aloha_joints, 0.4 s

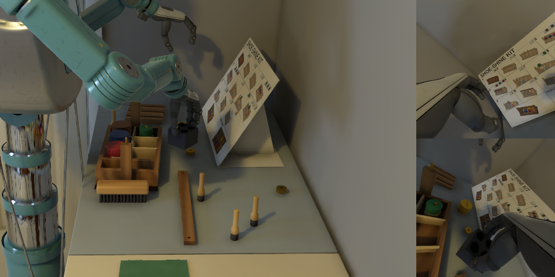R joints 48 17 -83 88 32 -48 28, 415 43 123, 0 0 -100, 64 77 0, 54, tips 15 10 124, 23 78 125, 6 78 125. L joints -7 14 15 131 6 -72 14, 415 369 264, 28 8 -96, -91 -28 -29, 55, tips 16 -11 124, 24 -82 125, 6 -81 125. Torso joints 455. Base. Camera 325 -1510 800, 9 91 -41, 100 -8 5
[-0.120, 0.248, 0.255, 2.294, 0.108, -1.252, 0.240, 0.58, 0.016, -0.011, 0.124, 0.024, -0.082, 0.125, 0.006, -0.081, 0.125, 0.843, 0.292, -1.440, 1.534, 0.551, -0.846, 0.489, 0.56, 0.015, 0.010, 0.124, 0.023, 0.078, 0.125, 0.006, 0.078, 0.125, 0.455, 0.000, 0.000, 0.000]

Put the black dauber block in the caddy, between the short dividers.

[-0.120, 0.248, 0.255, 2.294, 0.108, -1.251, 0.240, 0.57, 0.015, -0.012, 0.124, 0.023, -0.082, 0.125, 0.006, -0.081, 0.125, 0.898, 0.279, -1.549, 1.586, 0.724, -0.779, 0.260, 0.40, 0.016, 0.031, 0.122, 0.023, 0.068, 0.123, 0.006, 0.067, 0.122, 0.456, 0.000, 0.000, 0.000]
